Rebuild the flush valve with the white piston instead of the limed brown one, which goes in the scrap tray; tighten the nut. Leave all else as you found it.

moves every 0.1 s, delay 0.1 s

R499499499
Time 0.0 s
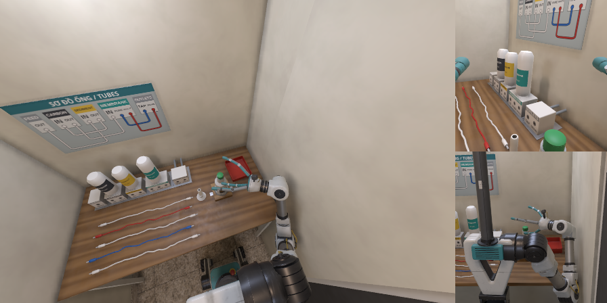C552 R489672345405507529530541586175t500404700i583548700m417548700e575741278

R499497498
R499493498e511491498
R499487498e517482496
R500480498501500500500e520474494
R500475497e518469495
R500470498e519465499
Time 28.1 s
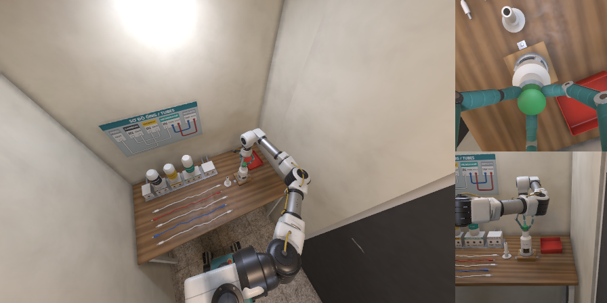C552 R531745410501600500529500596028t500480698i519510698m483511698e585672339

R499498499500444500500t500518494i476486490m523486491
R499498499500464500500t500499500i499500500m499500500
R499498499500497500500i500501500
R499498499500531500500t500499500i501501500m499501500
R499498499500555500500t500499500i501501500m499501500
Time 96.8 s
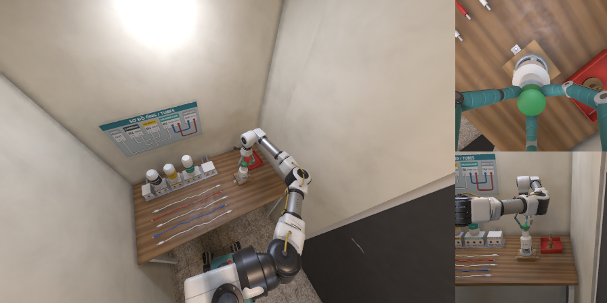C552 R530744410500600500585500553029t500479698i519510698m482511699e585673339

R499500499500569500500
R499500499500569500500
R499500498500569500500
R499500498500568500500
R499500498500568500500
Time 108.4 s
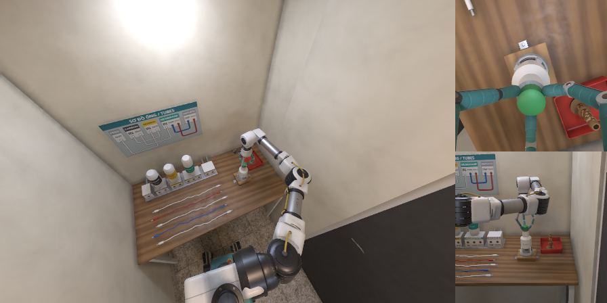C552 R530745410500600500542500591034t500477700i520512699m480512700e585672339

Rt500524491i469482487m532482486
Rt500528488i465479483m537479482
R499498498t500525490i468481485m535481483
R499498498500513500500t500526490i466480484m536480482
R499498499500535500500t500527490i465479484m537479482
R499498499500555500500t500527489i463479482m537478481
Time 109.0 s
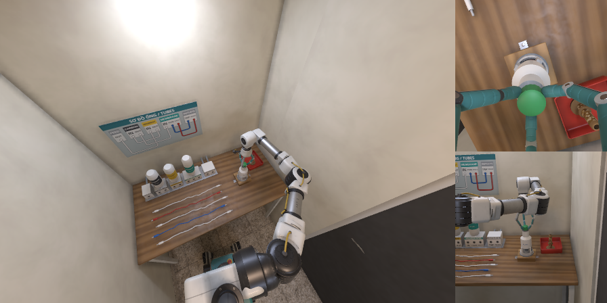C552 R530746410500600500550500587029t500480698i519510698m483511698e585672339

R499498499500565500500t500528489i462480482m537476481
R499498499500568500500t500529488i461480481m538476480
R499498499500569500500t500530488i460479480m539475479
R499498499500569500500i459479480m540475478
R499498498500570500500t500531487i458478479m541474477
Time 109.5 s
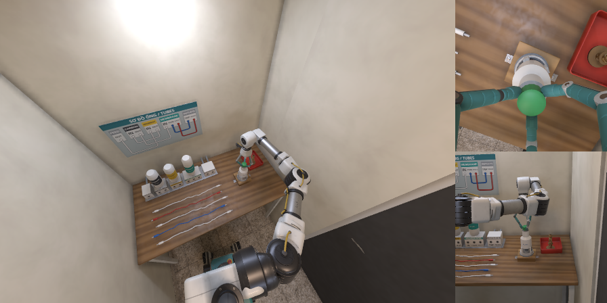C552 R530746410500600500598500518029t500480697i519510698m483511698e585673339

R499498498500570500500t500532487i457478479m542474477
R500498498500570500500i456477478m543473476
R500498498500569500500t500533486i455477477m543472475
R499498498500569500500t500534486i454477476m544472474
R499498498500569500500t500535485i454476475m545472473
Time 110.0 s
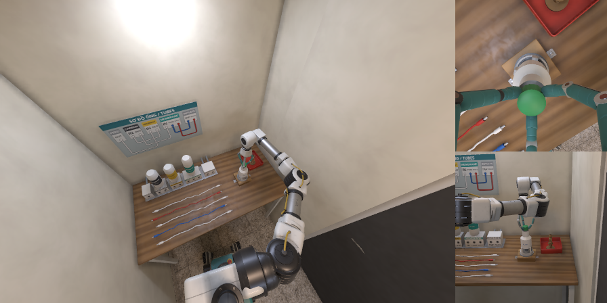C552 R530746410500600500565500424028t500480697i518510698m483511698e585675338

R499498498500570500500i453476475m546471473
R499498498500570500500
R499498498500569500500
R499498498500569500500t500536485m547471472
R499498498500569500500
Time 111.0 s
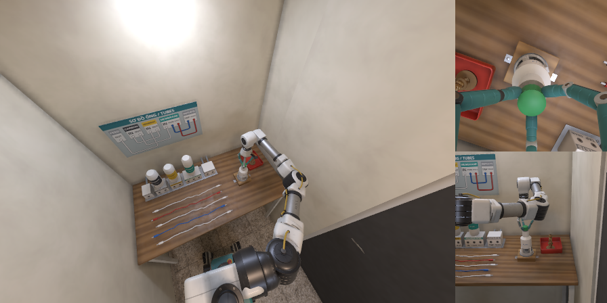C552 R530746410500600500400500492028t500480697i518511698m482511698e583679338

R498498498500570500500
R498498498500558500500t500519494i474487490m525484489
R498497498500538500500t500501500i500500501m501500500
R498497499500507500500t500499500i501500500m500501500
R499498499500474500500t500499500i501501500m499501500
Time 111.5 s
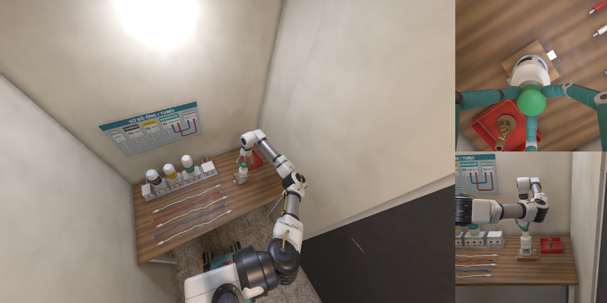C552 R530746409500600500427500568031t500479698i519511699m481512699e583681338

R499498498500450499500t500499499i501501499m499501499
R499498498500439499500t500499500i502501500m499501500
R499498499500436500500t500494500i505503500m495503500
R500499499500435500500t500492501i505503501
R500499499500435500500t500493501i505502501m495502501
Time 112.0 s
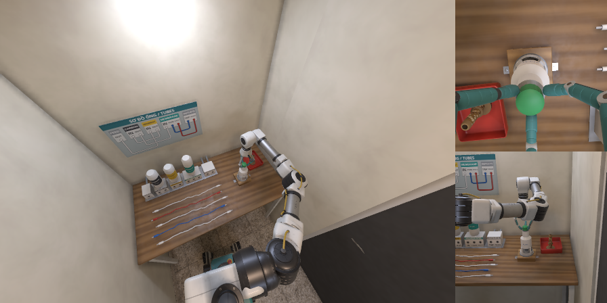C552 R530746410500600500400500499041t500473698i523513698m477514699e583679338

R500499498501435500500t500498501i503501501
R499498498501435500500
R499498498500434500500
R499498498500434500500
R499499499500434500500
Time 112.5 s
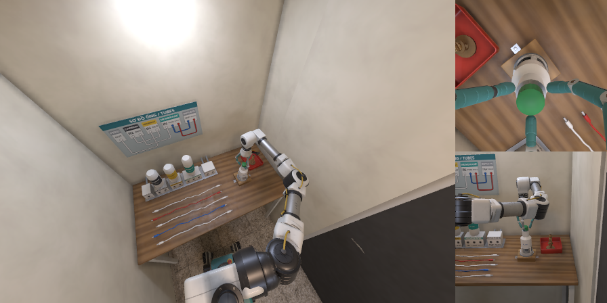C552 R530746410500600500445500416049t500469699i526515699m473515699e584677338

R499499499500435500500
R499498499500435500500
R499498498500435500500
R500499498501435500500
R500499498501435500500
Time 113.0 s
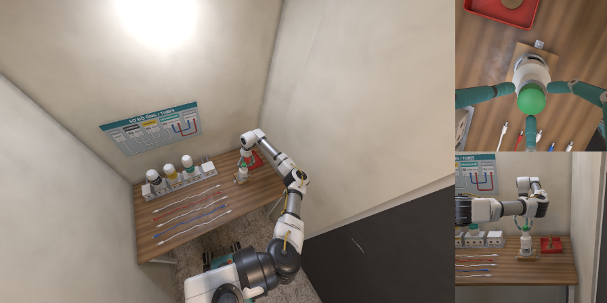C552 R530746410500600500540499408049t500469699i526515699m473515699e584675339

R500499498500435500500
R499498499500434500500
R499498499500434500500
R499498499500434500500
R500499498500435500500
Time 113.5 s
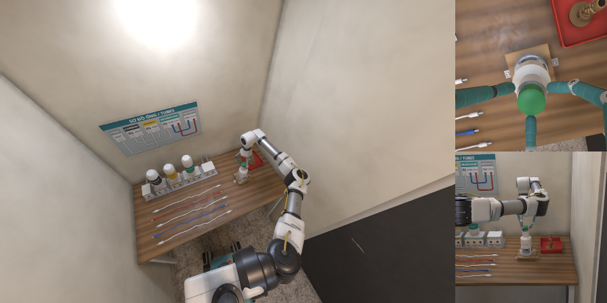C552 R530746410500600500599500483049t500469699i526515699m473515699e585674339

R499498499500435500500
R499499498500435500500
R499498498500435500500
R499498498500435500500
R500498499500445500500t500505500i495498500m505497500
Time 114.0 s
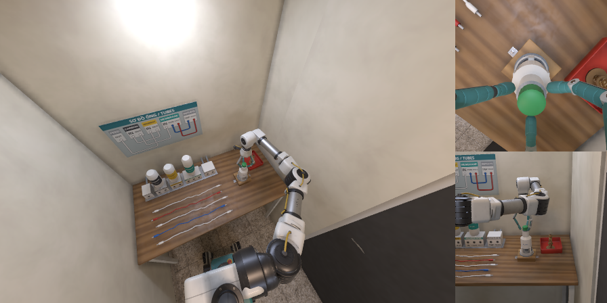C552 R530746410500600500575500566049t500469699i526515699m473515699e585673339

R500499499500464500500t500510500i491495500m510495500
R499499499500482500500t500505499i493496498m507496498
Rt500517495i477487492m523487492
Rt500504499i495497498m506497498
R499498498t500519495i476486491m524486491
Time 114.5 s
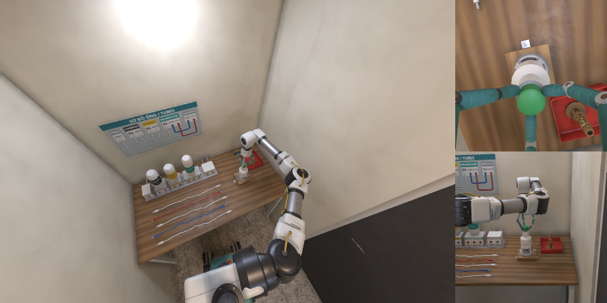C552 R530746410500600500532500595030t500478698i518511698m481510698e585672339

Rt500533487i459476479m542476479
Rt500540482i451471472m550471471
R499498498500512500500t500539483
R499498498500533500500t500538484i451472472
R499498499500552500500t500537484
R499498499500562500500
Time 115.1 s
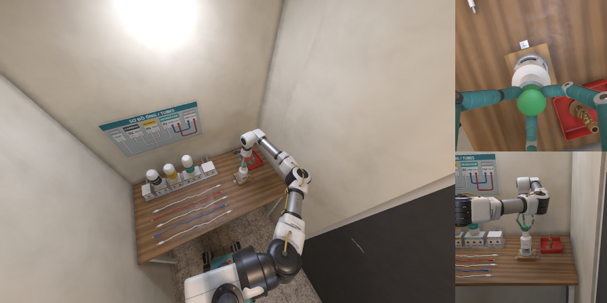C552 R530746409500600500545500589028t500480697i518511698m483511698e585672339

R499498499500564500500
R499498499500565500500
R499498498500565500500
R499498498500566500500
R499498498500566500500
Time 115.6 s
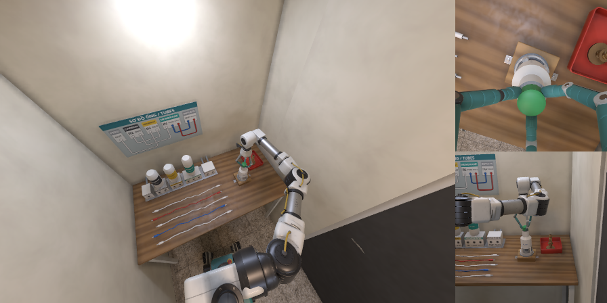C552 R530746410500600500600500505028t500480697i518511698m483511698e585674339

R499498498500566500500
R499498498500565500500
R499498498500565500500
R499498498500565500500
R499498498500565500500
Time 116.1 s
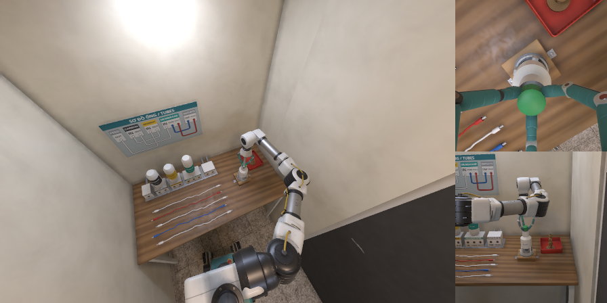C552 R530746410500600500559500419028t500480697i518510698m483511698e584675338

R499498498500566500500
R499498498500566500500i450473472
R499498498500566500500
R499498498500565500500
R499498498500565500500
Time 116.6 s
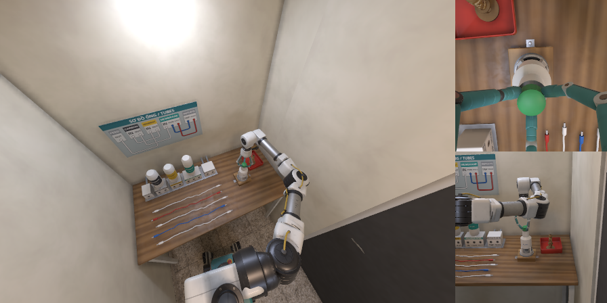C552 R530746410500600500465500406028t500480697i518511698m482510698e584677338

R499498498500565500500
R499498498500565500500
R499498498500566500500
R498498498500566500500
R498498498500566500500
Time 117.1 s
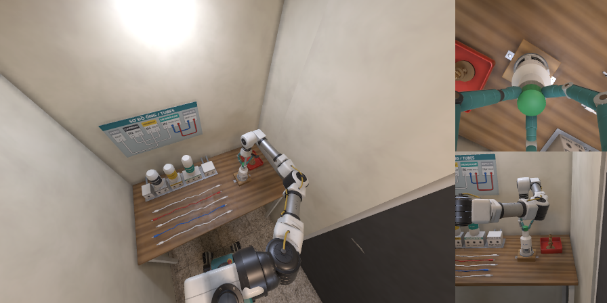C552 R530747410500600500405500468028t500480697i517511698m482510698e584679338

R498498498500565500500
R499498498500565500500
R499498499500555500500t500519493i473486489m527485489
R499498499500536500500t500501500i500500501m501500500
R499498499500506500500t500499500i501500500m500501500
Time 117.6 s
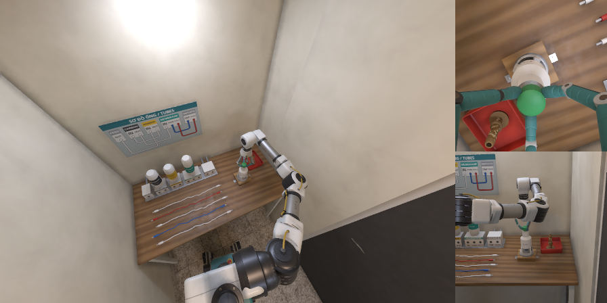C552 R530747409500600500419500559028t500480697i517511698m482510698e583681337

R499498498500472500500t500499500i501501500m499501500
R499499498500448500500t500499499i501501499m499501499
R499498499500436499500t500498500i502501500m499501500
R499498499500432499500t500494500i506503500m495504500
R499498499500431500500t500493502i506503501m494503501
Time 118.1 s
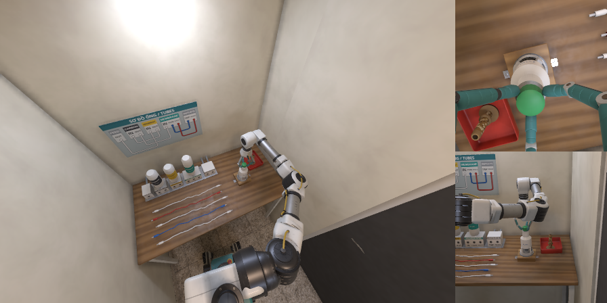C552 R530747410500600500403500526035t500476698i520512698m479512698e583680338

R500499498500431500500
R500499498500432500500t500498501
R500498498500432500500i501500500
R499499498500431500500
R499499499501431500500i501500500
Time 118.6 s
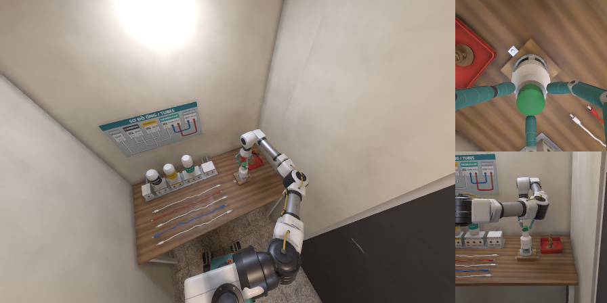C552 R530746410500600500428500430048t500469699i526515699m473515699e584678338

R499499499501431500500
R499498499500432500500
R499498498500432500500
R499498498500432500500
R499498498500431500500
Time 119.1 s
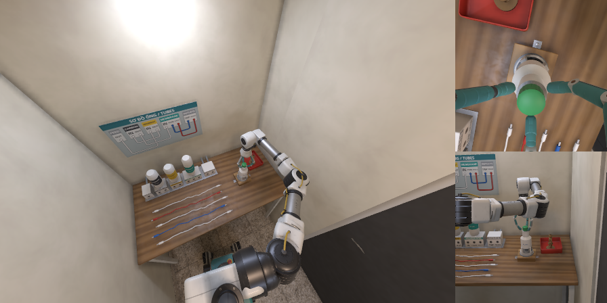C552 R530747410500600500533500406048t500469699i526515699m473515699e584675339

R500498498500431500500
R499499499500431500500
R499499499500432500500
R499499499500432500500
R499498498500431500500
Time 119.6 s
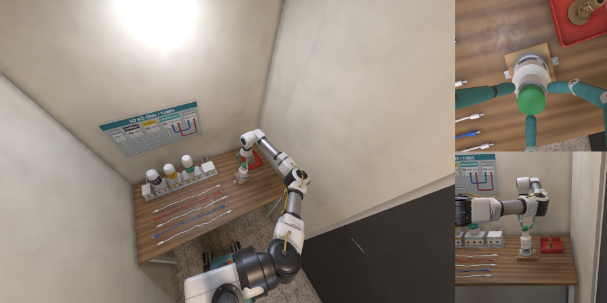C552 R530746410500600500596500471048t500469699i526515699m473515699e584674339

R500498498500431501500
R500498498500431501500
R500499498500432500500
R499498499501432500500
R499498499501432500500
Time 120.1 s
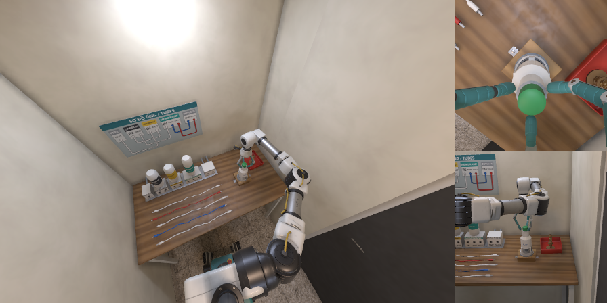C552 R530747410500600500567500575048t500469699i526515699m473515699e585672339

R499498499500431500500
R499499498500431500500
R499499498500442500500t500505500i496498500m505498500
R499499498500463500500t500511500i491495500m509495500
R499498498500482500500t500509498i488493497m512493497
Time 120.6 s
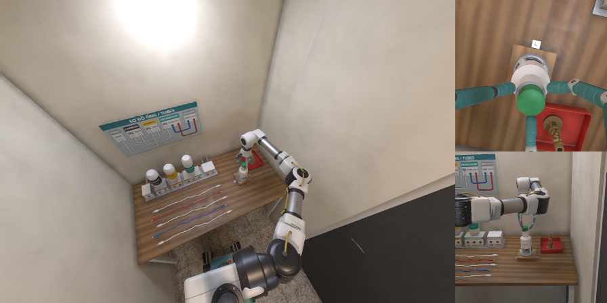C552 R530746410500600500482500598047t500470699i526515699m474515699e585671339

Rt500500501i500500501m501500500
Rt500504499i496497499m505497499
Rt500521494i477486491m525486491
Rt500536485i457475478m543475478
Rt500532488i461478481m540477480
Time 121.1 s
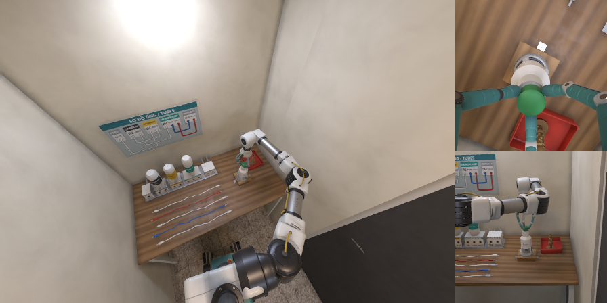C552 R530747410500600500467500594029t500479699i518510699m481511699e585671339

R499498499500511500500t500526491i467481485m535480484
R499498499500532500500i466481484m535479483
R499498499500551500500t500526490
R499498499500561500500
R499498499500564500500
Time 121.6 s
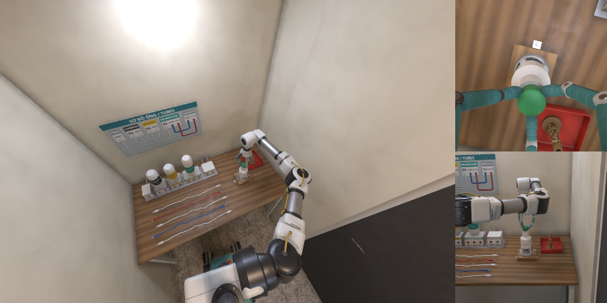C552 R530747410500600500497500600028t500480698i518510698m482511699e585672339

R499498499500564500500
R499498499500564500500
R499498499500564500500t500527490i463481483m536477482
R500498499500565500500
R500498498500565500500t500529489i462480482m538476481
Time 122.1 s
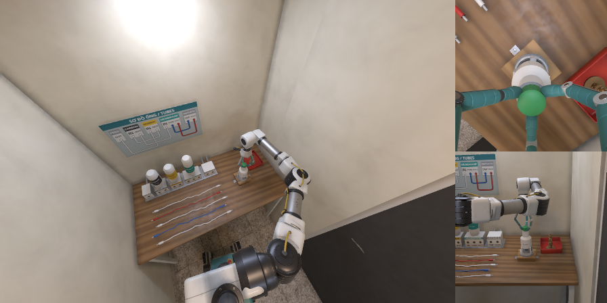C552 R530747410500600500580500560028t500480698i518510698m482511699e585673339

R500498498500565500500i462479481m539476480
R500498498500564500500i461479481
R499498498500564500500t500530488i460479480m540476479
R499498498500565500500t500531488
R499498498500565500500i459478479m541475478
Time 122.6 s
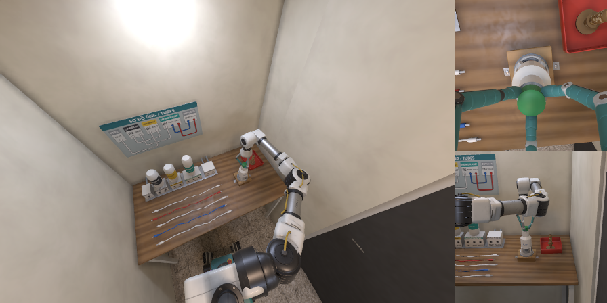C552 R530747410500600500591500458028t500480698i518510698m482511699e585675338

R499498498500565500500
R499498498500564500500
R499498498500564500500
R499498497500564500500
R499498497500565500500
